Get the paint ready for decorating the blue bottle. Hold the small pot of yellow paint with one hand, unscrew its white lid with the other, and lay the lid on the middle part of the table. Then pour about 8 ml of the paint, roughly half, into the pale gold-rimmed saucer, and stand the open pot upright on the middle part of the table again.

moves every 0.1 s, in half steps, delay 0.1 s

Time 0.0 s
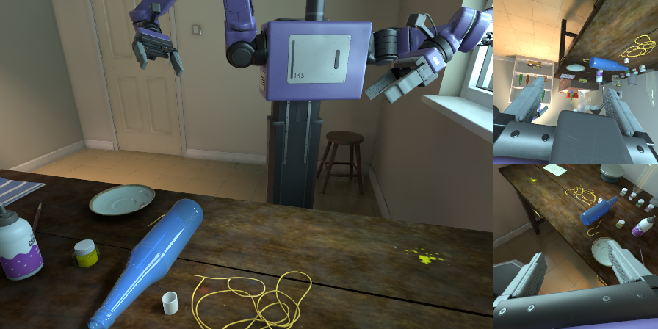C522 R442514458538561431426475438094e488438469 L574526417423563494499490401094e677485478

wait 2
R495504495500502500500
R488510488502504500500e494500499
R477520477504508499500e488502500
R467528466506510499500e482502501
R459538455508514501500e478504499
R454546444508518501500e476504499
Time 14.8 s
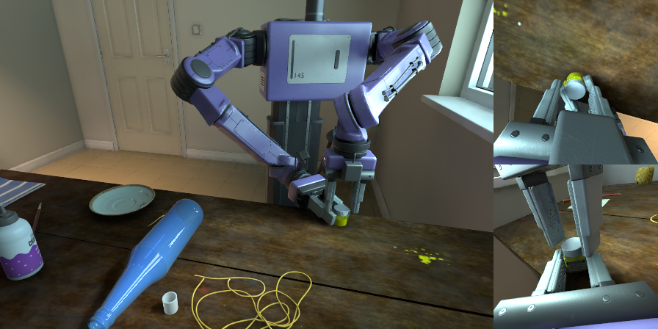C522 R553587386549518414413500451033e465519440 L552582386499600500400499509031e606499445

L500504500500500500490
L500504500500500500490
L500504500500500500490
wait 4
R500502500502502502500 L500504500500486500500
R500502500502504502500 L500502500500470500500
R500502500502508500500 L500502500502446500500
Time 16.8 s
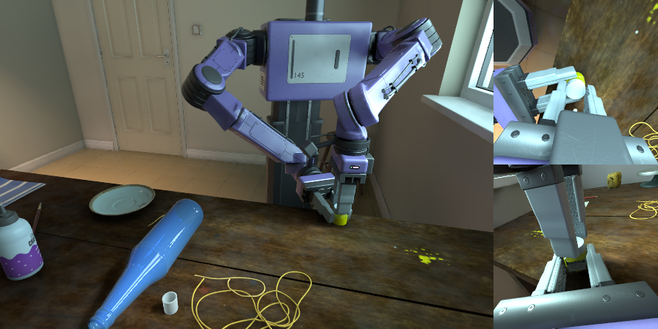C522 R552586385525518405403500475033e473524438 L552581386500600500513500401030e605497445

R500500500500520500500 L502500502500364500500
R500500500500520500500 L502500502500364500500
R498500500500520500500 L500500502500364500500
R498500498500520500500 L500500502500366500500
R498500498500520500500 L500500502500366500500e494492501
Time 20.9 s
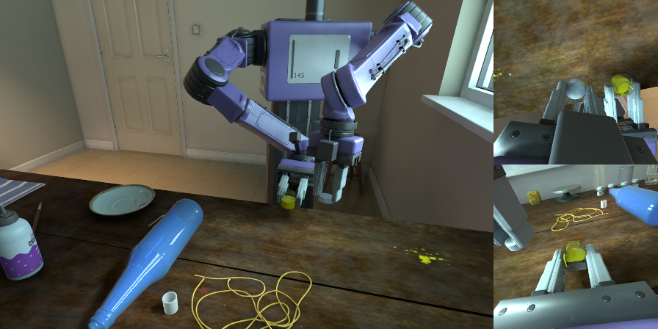C522 R519579394469522408405497532033e466515439 L541573382493599488421502562030e597490448

R376474526509496505500 L466522489491506505500
R374482522511496506500 L470526490492506503500
R374490520511496506500 L473530492492506503500
R371496516513496506500 L477532493494504503500
R373500516513494506500 L481534493494502503500
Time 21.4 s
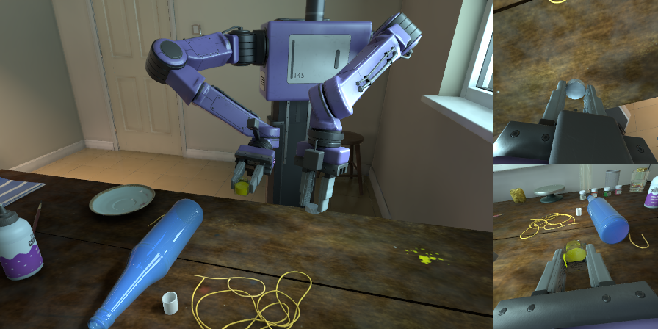C522 R492574399471527408404491528033e440507457 L534578380489598483424503565030e592497448

R373500516513494508500 L487534496496502503500
R373502518513494508500 L492534499
R373502518513494506500 L496528499
R373500516513494506500 L498524500
R373500518515492506500e489526690 L500516500
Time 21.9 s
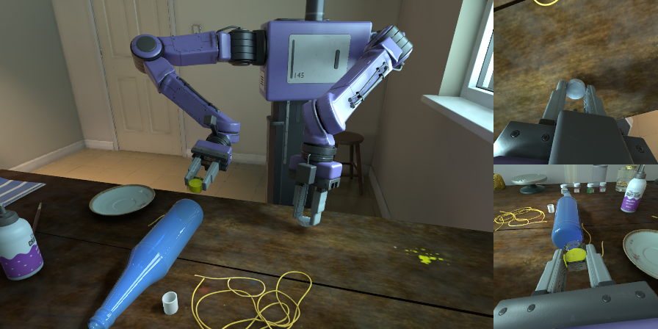C522 R464575402473535411404483522033e423507496 L532585379488597481425503566030e590503449

R371500516515492508500 L500510500
R371502518515492508500 L502506500
R371502516516494510500 L502508500
R379504517524494513500
R389506516533496518500 L500506500
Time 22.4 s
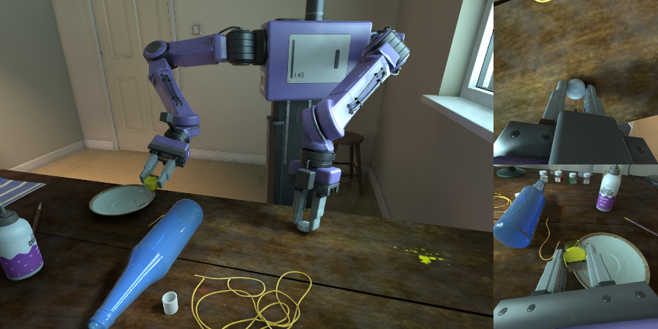C522 R436575406475544414404476515033e425508522 L532588379488597481425503566030e589505449

R415508512542496522500
R441510509544498524500
R468512505542498524500
R484512504535500521500
R497508505526500514500
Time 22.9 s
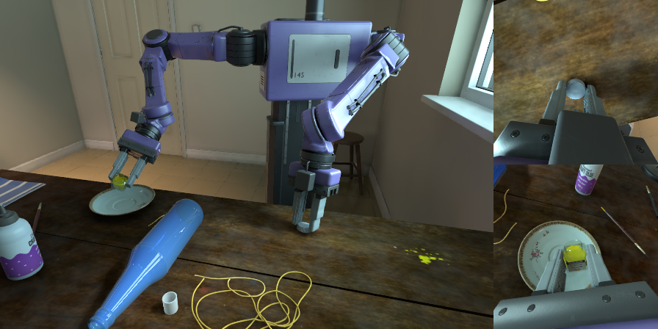C522 R421577408468563429410458503033e423499517 L532588379488597481425503566030e589505449

R501504504518500510500
R500502502
hold
hold
hold
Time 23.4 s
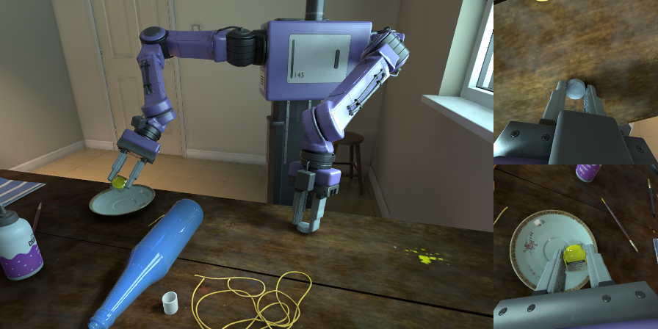C522 R420578409465568436412452498033e423498514 L532588379488597481425503566030e589505449

hold
hold
hold
hold
hold
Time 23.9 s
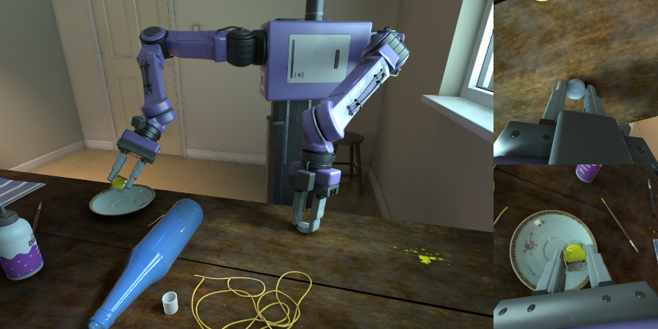C522 R420578408465568436412452498033e423498514 L532588379488597481425503566030e589505449

hold
R502500500505500503500 L500502500500500500526
R502502500509500505500
R502502498516498510500
R498504500524500515500 L502496500e508500497
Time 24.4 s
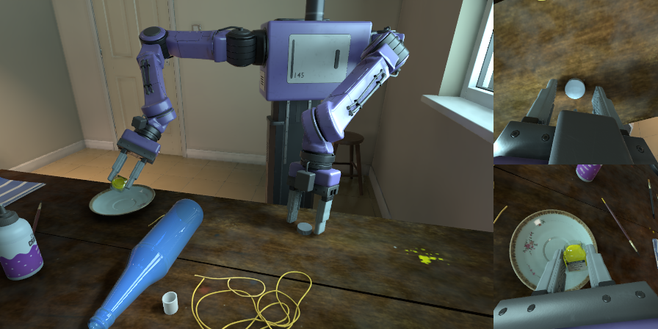C522 R421578408463569438413451497033e423498513 L532589379488597481425503566056e589505449

R498502500531500518500 L504484501
R500502502535500519500 L510466503
R500500500535500521500 L529440506
R500500502535500521500 L549420515500502500500e551386491
R502498500536500523500 L576412521e559356504
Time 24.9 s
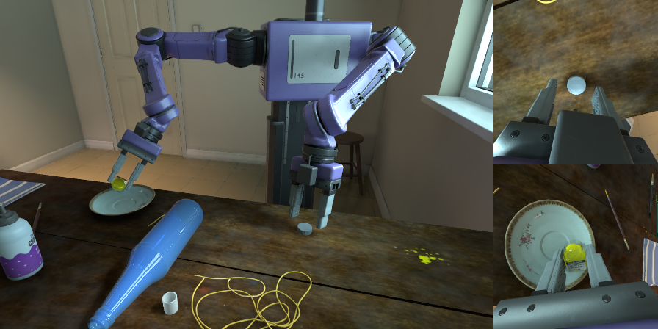C522 R420579408454576454420442484033e422500504 L534582380488597481425504566056e596495447

R502496500535500521500 L593418527500500500500e563358515
R502496500535500521500 L597430527e564382521
R502496500535502521500 L584442524
R504498497533502521500 L561456517
R502498498531500520500 L540472510
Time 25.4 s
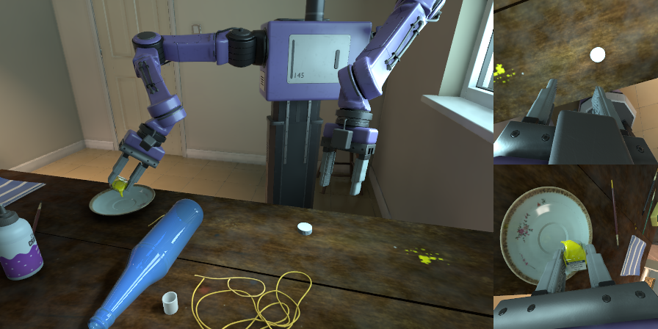C522 R421578408441577475430436467033e423504492 L552566385487597480425504566056e609471451

R502498498527500516500 L521486505
R500498498522500513500
R500498498515500508500
R500498500509500505500
hold
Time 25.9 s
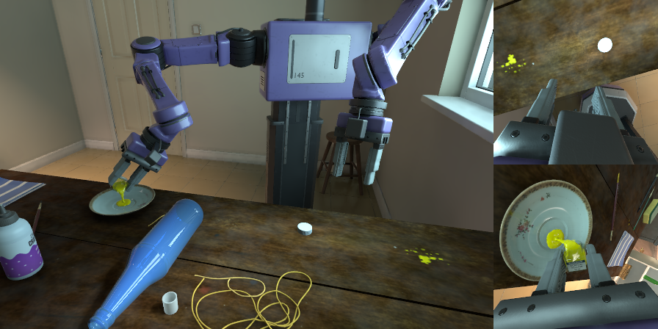C522 R421578408434574488437436456033e425506485 L556563386488597481425504566056e611469452

hold
hold
hold
hold
hold
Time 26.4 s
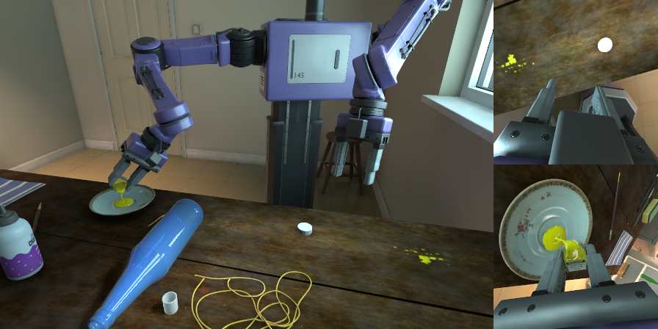C522 R421578408433573489437436455033e425506485 L556563386488597481425504566056e611469452

hold
hold
hold
hold
hold
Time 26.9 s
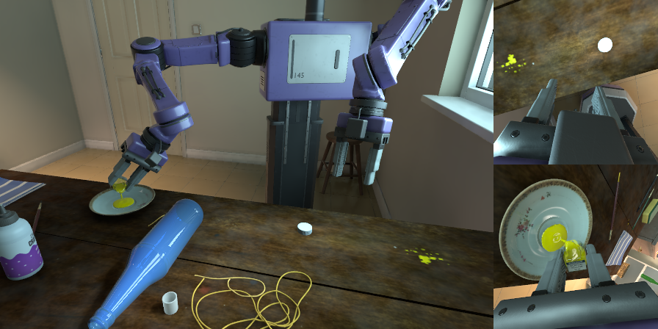C522 R421578408433573489437436455033e425506485 L556563386488597481425504566056e611469452

hold
hold
hold
hold
hold
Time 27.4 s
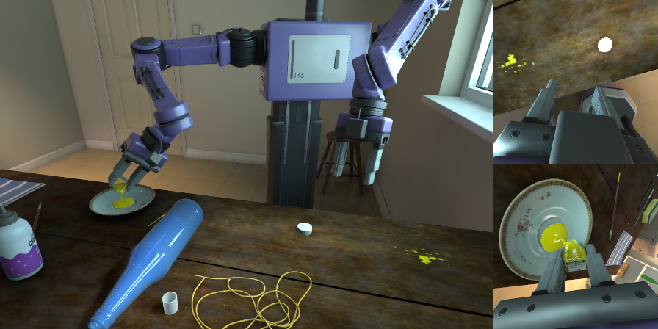C522 R421578408433573489437436455033e425506485 L556563386488597481425504566056e611469452

hold
R500500500493500497500
R500502500487500492500
R500502502471500484500
R500502502458500476500
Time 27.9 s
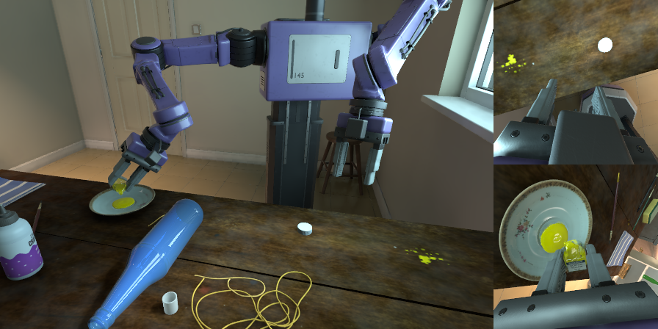C522 R421578408435575485436436458033e424505488 L556563386488597481425504566056e611469452

R498502502447500469500
R500500502443500466500
R500500502443500466500e498464581
R502496500443500466500
R502496500443500466500
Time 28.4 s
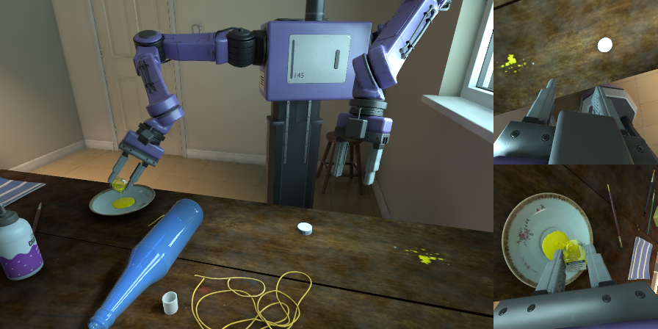C522 R420579408452576456421440483033e422498505 L556563386488597481425504566056e611469452

R502492498440498464500
R503488493440498464500
R504488485442500464500
R510486456447502465500
R511488424451506469500 L500500500
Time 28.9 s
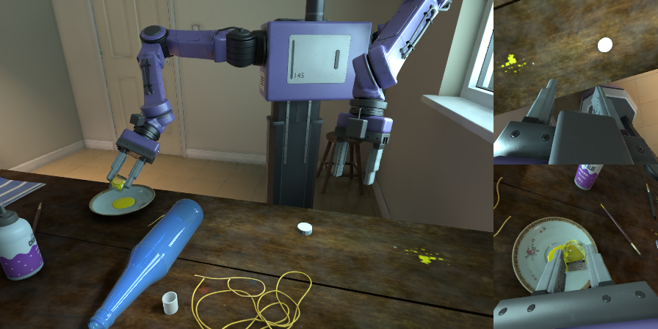C522 R421576406470560426408461505033e423499517 L556563386488597481425504566056e611469452

R515488393462508473500
R512490375473510480500
R513490367481510482500
R515490365484510484500
R515492366486510484500
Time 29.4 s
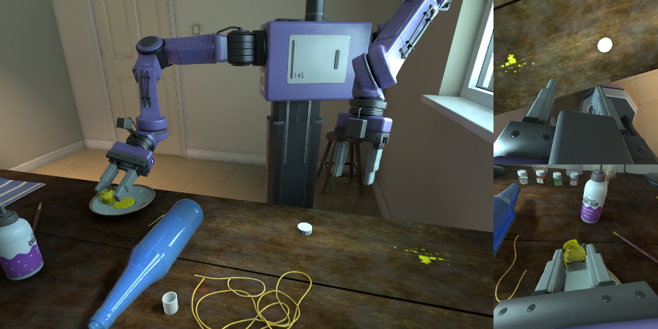C522 R424575383475545414404481518033e422506497 L556563386488597481425504566056e611469452

R515492366486510484500
R513492365484510484500
R513498367484512486500
R511518381486510488500e556528387
R510540404490508489500e559542403
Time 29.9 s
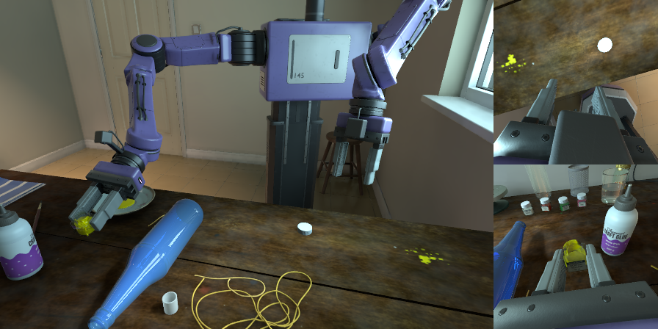C522 R426573354474538411404494526033e431506469 L556563386488597481425504566056e611469452

R505560439
R503564465
R500552486498502498500
R499536494
R500522500
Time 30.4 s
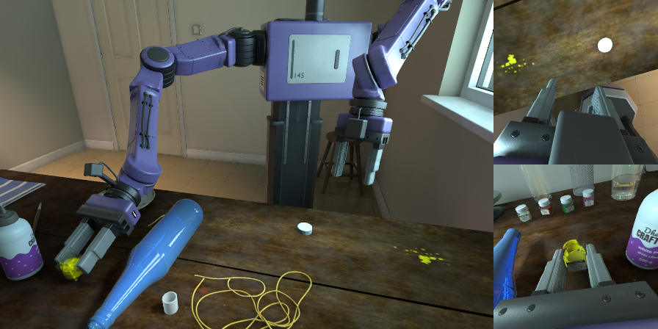C522 R427584342473536411404499528033e439515459 L556563386488597481425504566056e611469452

R500514502
R501510504
R501510506
hold
hold
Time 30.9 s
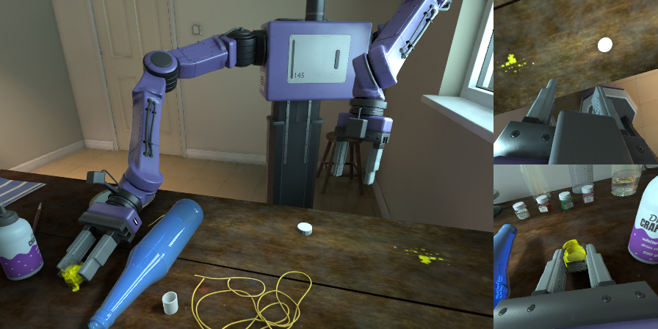C522 R427586343473534410404500529033e440516458 L556563386488597481425504566056e611469452

hold
hold
R500500500500500500500
hold
hold
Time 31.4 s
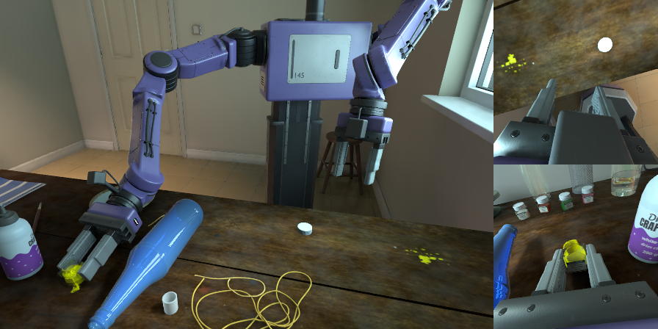C522 R427586343473534410404500529033e440516459 L556563386488597481425504566056e611469452

hold
R500500500500500500527
hold
R500500500
hold
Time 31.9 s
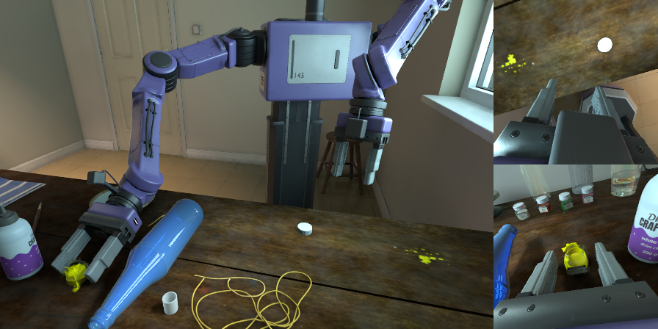C522 R427586343473534410404500529060e440516459 L556563386488597481425504566056e611469452

R500500502
R504498512502500500500
R508490525506500499500
R512470543508500499500
R516450554512500498500
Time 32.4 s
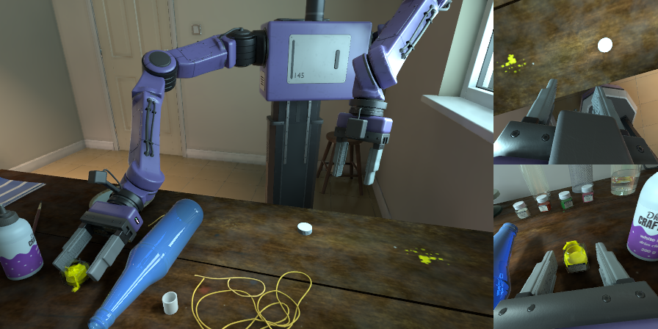C522 R428586345473536411404500529060e437513461 L556563386488597481425504566056e611469452

R518434558518500495500
R518426556523500493500
R517430548523500493500
R516442542521500493500
R512460531516500496500
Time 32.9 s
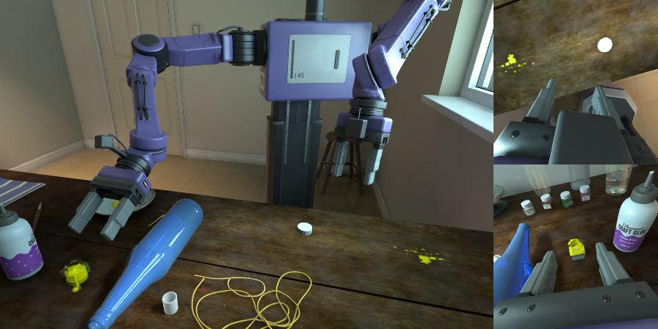C522 R431572357474548416404499529060e428503475 L556563386488597481425504566056e611469452

R507474519512500496500
R503486510
hold
hold
hold
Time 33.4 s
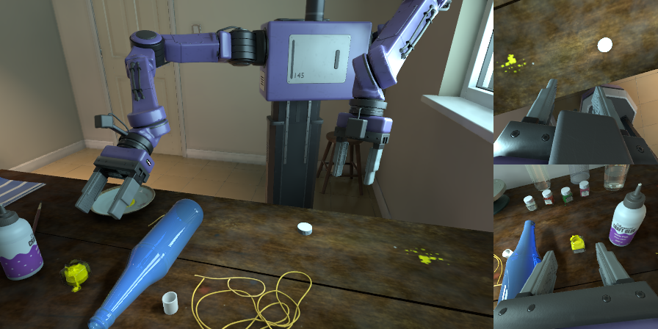C522 R433567360475554420404499529060e427502478 L556563386488597481425504566056e611469452

hold
hold
hold
hold
R500500500
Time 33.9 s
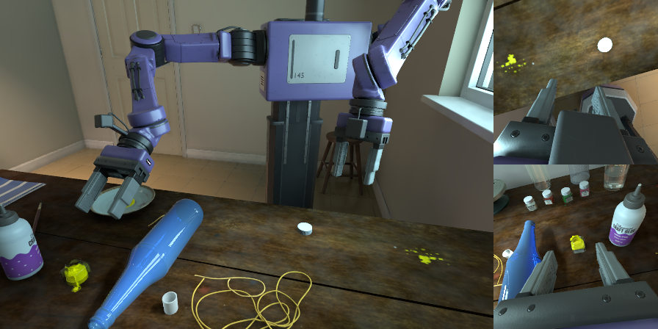C522 R433567360475554420404499529060e427502478 L556563386488597481425504566056e611469452

hold
hold
hold
hold
hold
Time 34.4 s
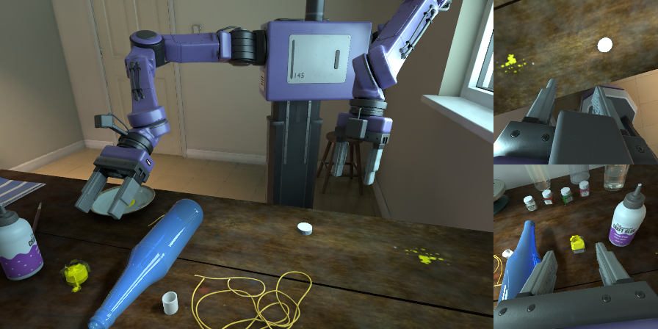C522 R433567360475554420404499529060e427502478 L556563386488597481425504566056e611469452

hold
hold
hold
hold
hold
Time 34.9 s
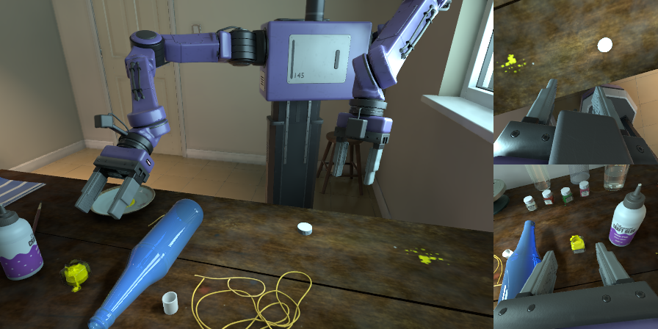C522 R433567360475554420404499529060e427502478 L556563386488597481425504566056e611469452

done
